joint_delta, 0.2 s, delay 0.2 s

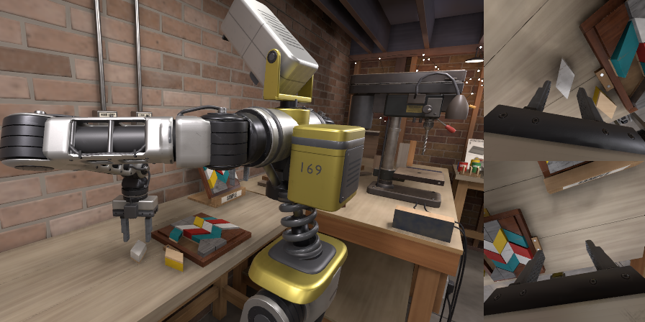R joints 103 60 -110 123 -89 80 61, 363 -232 152, 0 0 -100, 1 -100 0, 80. L joints 89 50 -111 113 -99 70 15, 387 206 62, 0 0 -100, -76 -65 0, 51. Torso joints 469. Base. Camera -254 552 439, 60 -77 -20, -78 -62 4

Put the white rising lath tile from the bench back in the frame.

L470488491479475476502500 B500500500
